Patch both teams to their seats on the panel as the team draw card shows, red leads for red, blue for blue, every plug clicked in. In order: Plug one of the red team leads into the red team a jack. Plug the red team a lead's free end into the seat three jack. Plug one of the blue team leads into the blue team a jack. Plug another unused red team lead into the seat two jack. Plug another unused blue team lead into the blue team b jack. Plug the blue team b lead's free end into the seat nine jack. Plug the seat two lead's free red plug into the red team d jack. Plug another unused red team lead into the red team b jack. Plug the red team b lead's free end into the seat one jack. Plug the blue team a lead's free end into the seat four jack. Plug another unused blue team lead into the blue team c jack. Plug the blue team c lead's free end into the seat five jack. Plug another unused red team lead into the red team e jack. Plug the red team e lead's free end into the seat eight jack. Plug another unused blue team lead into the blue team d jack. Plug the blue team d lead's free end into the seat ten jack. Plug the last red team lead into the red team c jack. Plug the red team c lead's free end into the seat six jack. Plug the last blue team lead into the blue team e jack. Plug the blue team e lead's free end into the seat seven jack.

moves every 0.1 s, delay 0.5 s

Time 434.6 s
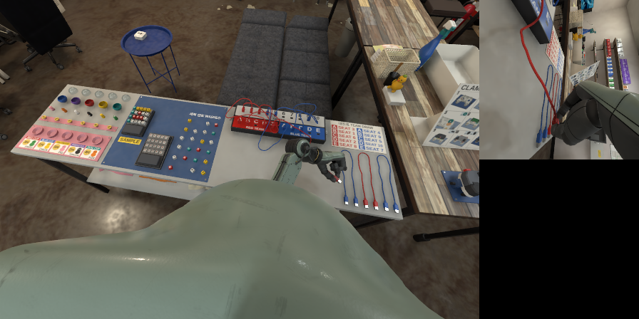C562 R601689331548569446577496563000t519542648i522569650m508554576r486551568e512661267

R492464532516486515500
R492466534516486515500
R492468536515486516500
R491471539515487516500
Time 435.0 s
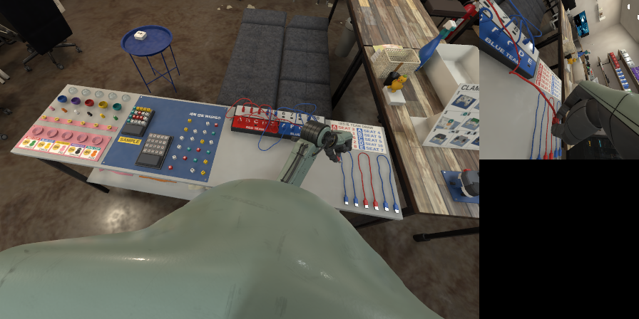C562 R597669345539587471564496577000t519543648i522569650m508554576r486552568e518659273

R490475543515487516500
R489481547515486515500
R489488548515487514500
R488494547513490513500
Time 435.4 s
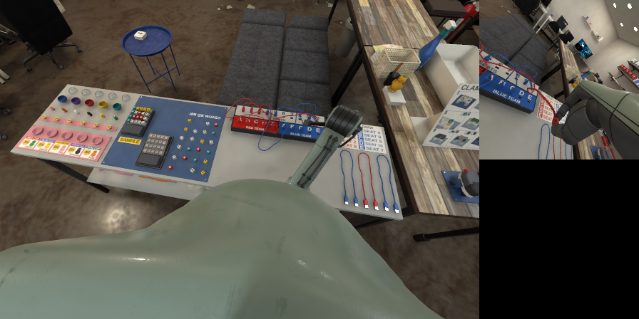C562 R592653361522597500547489587000t519543648i522569650m508554576r486552568e528654281

R489499543511492511500
R490501538509493509500
R492502531507495507500
R494502525504497504500
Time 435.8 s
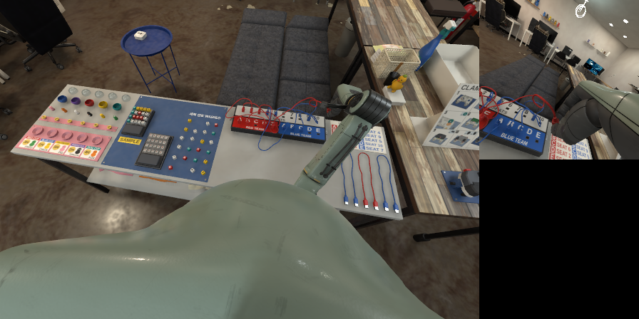C562 R587641381498597524531478592000t519543648i522569650m508554576r486552568e539647288

R496501517502499502500
hold
R499501501t503515495i503485494
Rt502509498i501490497m500500499r500500499
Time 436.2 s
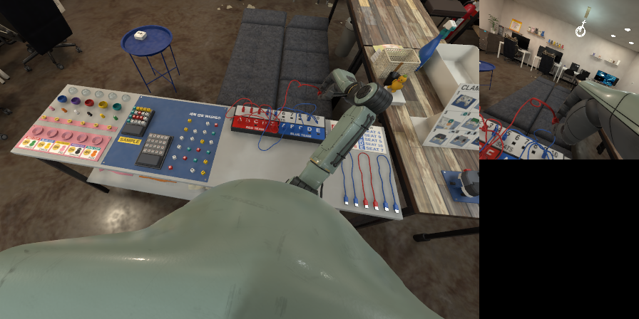C562 R581639400478590537522467592000t519543648i522569650m508554576r486552568e543642294

R500500500t502507498i501492497
hold
Rt502508498
R500502500i501492498
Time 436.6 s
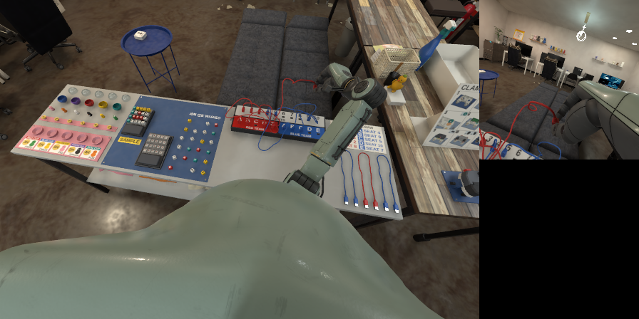C562 R579640408474588540521465591000t519543648i522569650m508554576r486552568e543640297

R500507500e500507500
R500513500e500514500
R500518500e500519500
R500521500e500521499
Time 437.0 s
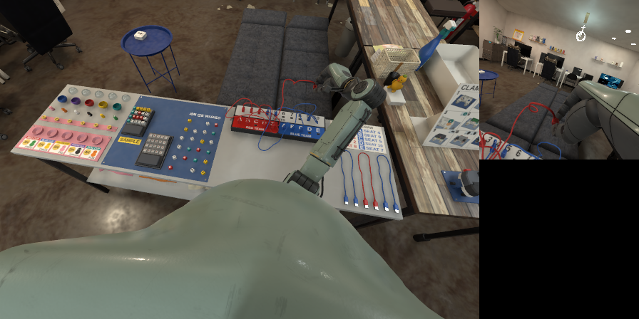C562 R579640408474588540521465591000t519542649i522569650m508554575r486552567e543640298

R500525500e499522498
R500523500e499521499
R500520500e500520499
R500519500e500520500
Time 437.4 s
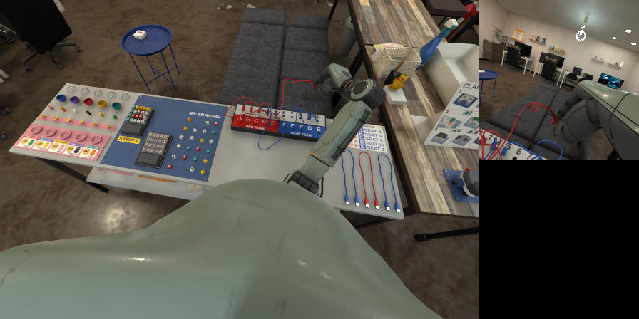C562 R579640408474588540521465591000t519542649i521569650m508554575r486552567e543640298

R500520500e500521500
R500521500e500521500
R500521500e500521500
R500522500e500521499
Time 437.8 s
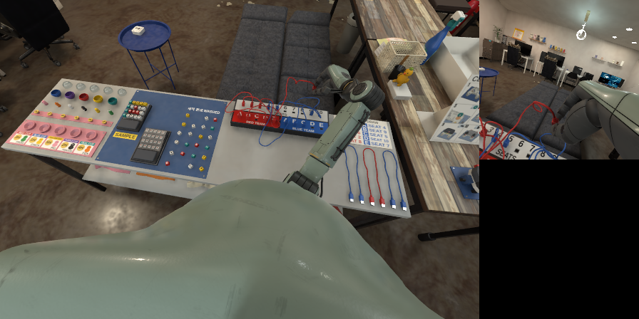C562 R579641408474588540521465591000t519542649i521569650m508554575r486552567e543640297

R500519500e500520500
R500519500e500520500
R500520500e500521499
R500521500e500521499
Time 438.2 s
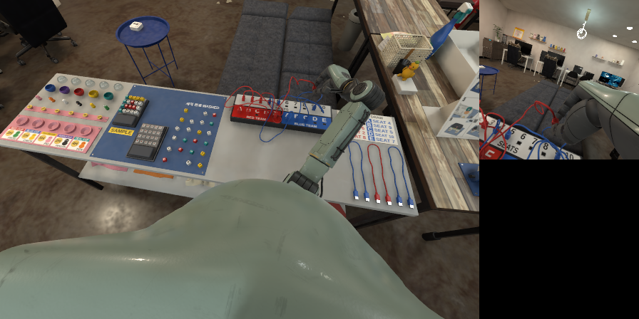C562 R579641408474588540521465591000t519542649i521569650m508554575r486552567e543640297

R500520500e500521500
R500519500e500521500
R500517500e500520500
R500513500e501517501
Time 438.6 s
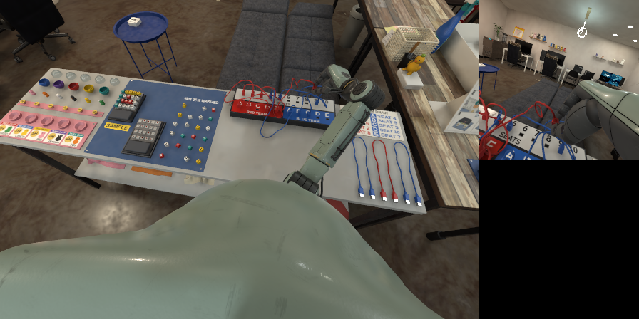C562 R579641408474588540521465591000t519542649i521569650m508554575r486552567e543640297

R500507500e501510501
hold
Rt501509497i501491497m500500501r500500501
hold
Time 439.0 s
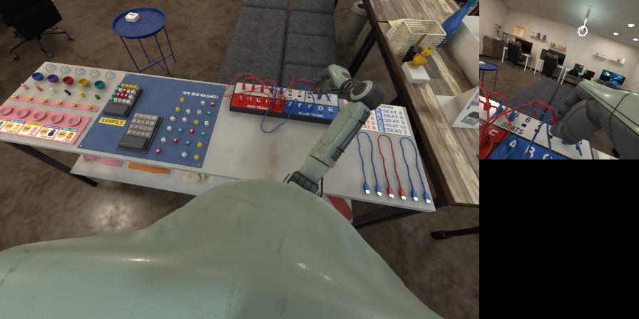C562 R579641408474588540521465591000t519542649i521569650m508554575r486552567e543640297

hold
hold
R501508502501499503500t502510497i502490497
R503515504501499506500t502511497
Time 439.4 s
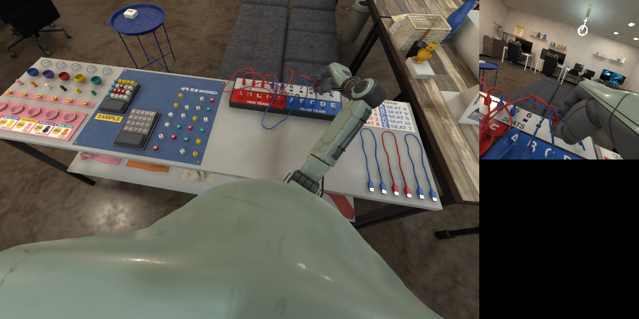C562 R579639408474588540521465591000t519542649i521569650m508554575r486552567e543640298

R504518507501499504500i502489496
R503516510
R501512510t502512497i502488496
R501507510t501511497i501490497
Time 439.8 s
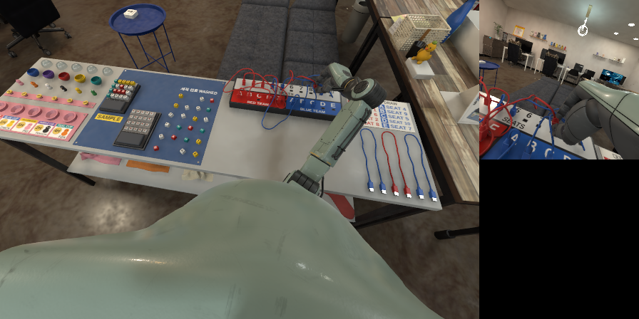C562 R579640408474588540521465591000t519542648i521569650m508554576r486552568e543640298

R501505509
R501504507t502511497
R500504504
R499504501
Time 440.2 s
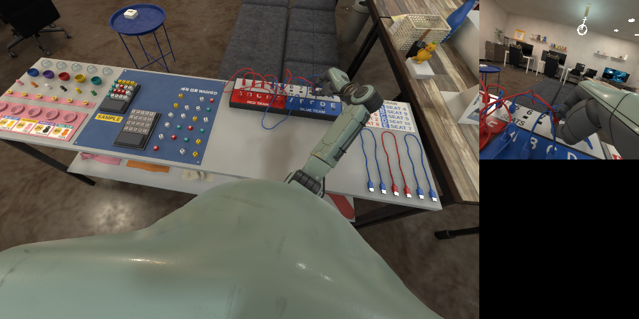C562 R580647411468585541522465591000t519542648i522569650m508554576r486552568e544639298

R498503499
R497502498
R496502498499500501500
R497502499497500503500
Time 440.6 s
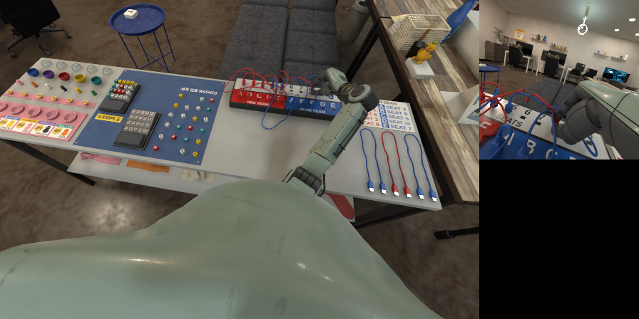C562 R581649415468586541521465591000t518542648i521569650m508554576r486552568e545637300

R500502501494502508500
R503503502491504513500t503513496i502487495
R505503503490505515500t503516495i503484494
R505504504490505514500t504518494i503482493
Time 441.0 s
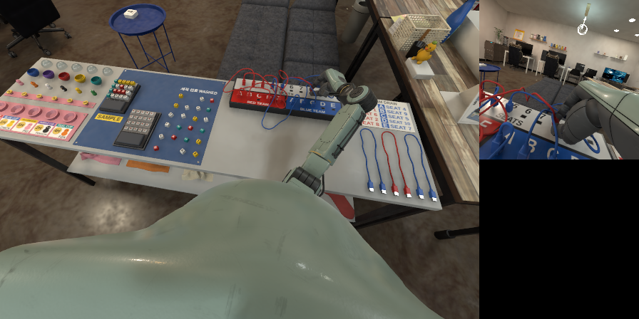C562 R580650415469586541522464591000t519542649i521569650m508554576r486552568e544638300

R505505504491503512500t504520493i503481493
R505506504493501509500t504522492i503479492
R505507504495496507500t504523491i504478491
R505508504496491505500
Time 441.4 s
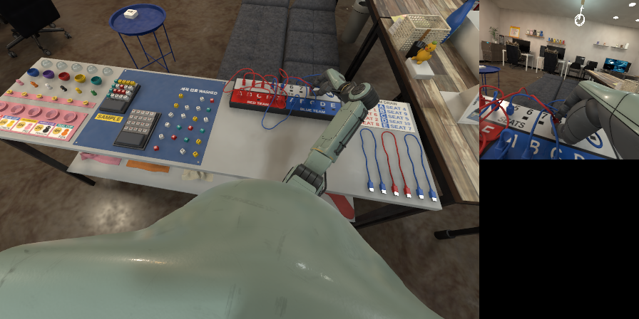C562 R580650415460584536528474592000t518543649i522569650m508554576r486552568e546635302

R505509504496490504500
R503508503498492503500
R502508502498495502500
R502508502495496501500
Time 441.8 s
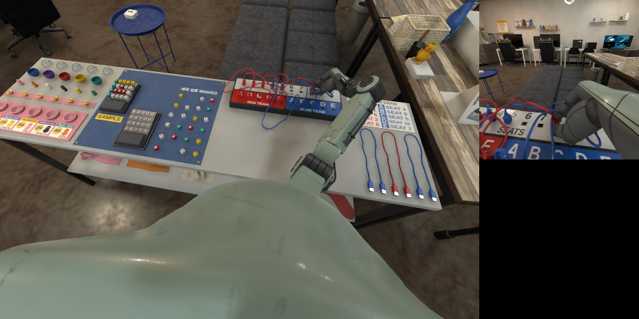C562 R581650417445579527535492594000t518542649i522568650m508554576r486552568e553625308

R501508503492497501500
R500508500494500501500
R500508497497502501500
hold
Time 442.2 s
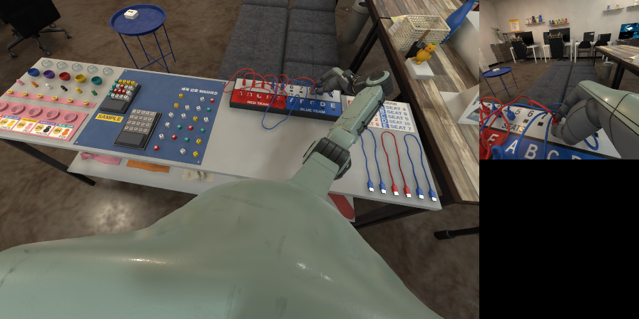C562 R582651418439577518524497597000t518542648i522568650m508553575r486552567e558616313

hold
hold
R500507499499500500500
R499507500500503500500
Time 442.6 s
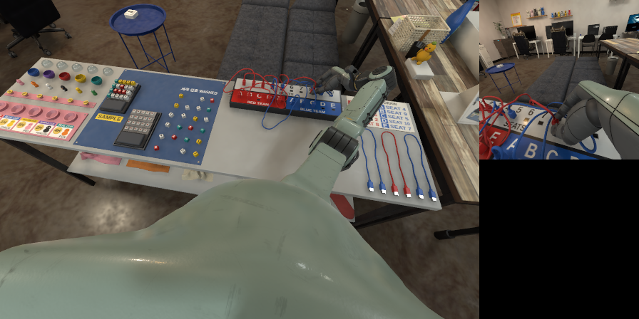C562 R583651418438577511522503598000t519542648i522568650m508553575r486552567e560610315

R499507501500505500500
R499507502501503500500
R499507503
R500507503500500501500
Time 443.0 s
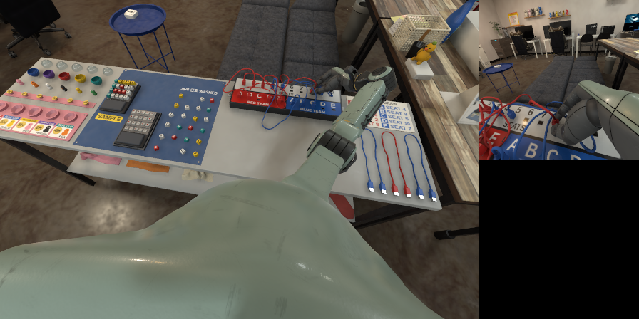C562 R583651417438577512523503597000t518542648i522568650m508553575r486552567e560612315

R500508504
hold
hold
hold
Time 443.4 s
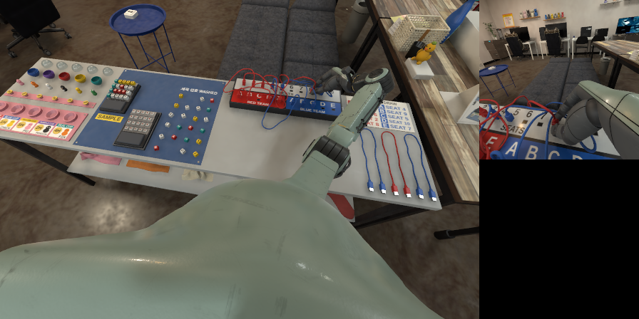C562 R582651418439578517528501596000t518542648i522567650m508553575r486552567e557617313

hold
R500507503497500501500t505535485i506468484
R500508503494500501500t507545477i508459476
R500509504493500500500t507546477i509459476
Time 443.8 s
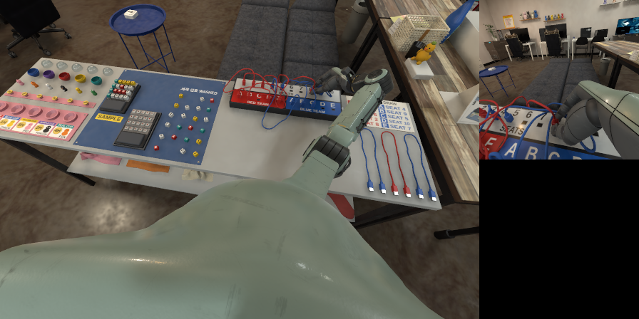C562 R582652419439577517528501596000t519542648i522567650m508553575r486552567e557616314

R499509504493499499500i508459475
R500510502498499502500
R502511500503500505500
R501512501501500503500
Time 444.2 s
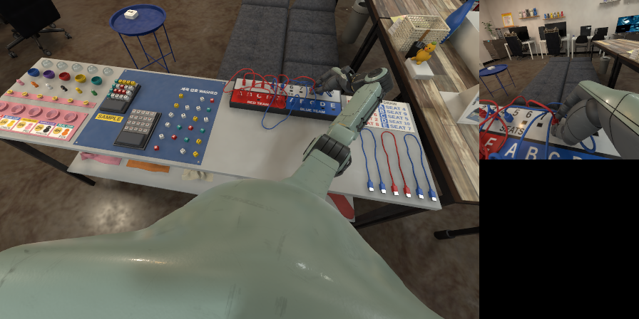C562 R582652419439578515528504596000t519542648i522567649m508553575r486552567e558615314

R499512502497499498500
R499512502498499498500
R500513502500500501500
hold
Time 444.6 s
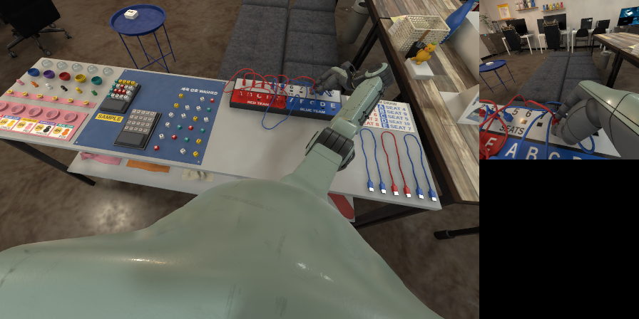C562 R583652419438578512528508596000t518542648i523567649m508553575r486552567e559611317

hold
hold
R500513501t508548474i509457473
R499513500i509456472
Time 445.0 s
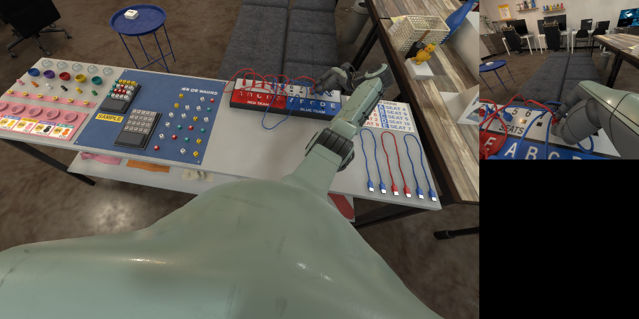C562 R583652419439578512528508596000t518542648i523567649m508553575r486552567e559612317

R499514500501499500500t508549473
R499515500501499499500t508548474
R500516501498500502500
R501518501496500505500
R500518501498500503500
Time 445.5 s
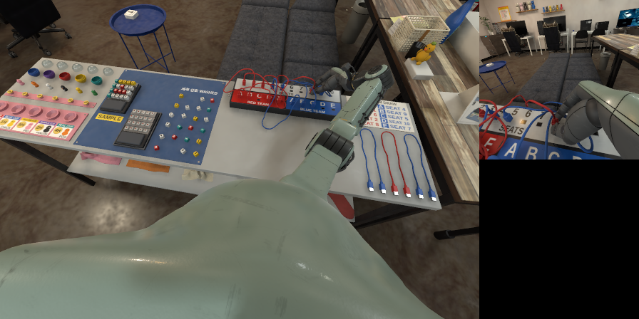C562 R583652419439578512528507596000t518543648i523567649m508553575r486552567e559612316

R499518500500500500500
hold
hold
R499518502495500502500
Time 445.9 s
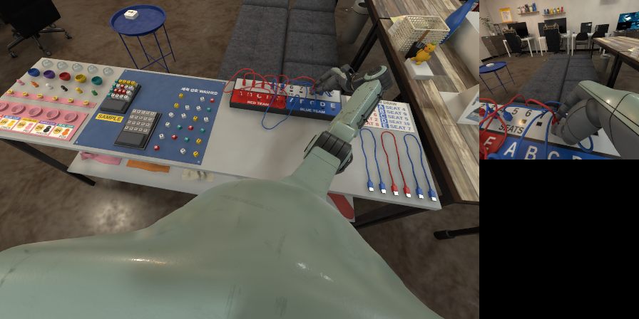C562 R583652419439578513528506596000t519543648i523567649m508553575r486552567e559613316

R499518503492500502500
R499519503491499501500
R498519503492499501500
hold
